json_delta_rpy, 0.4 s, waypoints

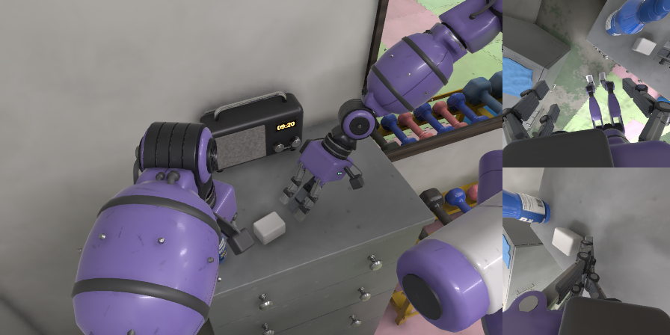R 506 -226 43, 35 47 -81, -29 -77 -57, 0. L 534 71 242, 0 0 -100, 0 -100 0, 128. Camera 310 312 811, 33 -59 -74, -90 -43 -6

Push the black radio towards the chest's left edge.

{"right": {"position": {"x": -10.2, "y": -50.1, "z": 19.4}, "rotation": {"roll": -6.9, "pitch": -11.2, "yaw": 8.2}, "grip": 0.38}, "left": {"position": {"x": 0.0, "y": 0.1, "z": -0.1}, "rotation": {"roll": 0.1, "pitch": 0.0, "yaw": 0.0}}}
